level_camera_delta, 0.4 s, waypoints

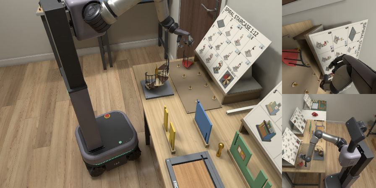R 220 699 1154, 12 82 -57, 99 -17 -4, 12, tips 14 22 90, 14 57 92, 5 36 62, -9 34 55. Base. Camera 856, -3 67 74, 100 5 0

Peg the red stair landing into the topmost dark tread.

R510540517496469500501t500499500i499499500m500500500r500500500 B500500500
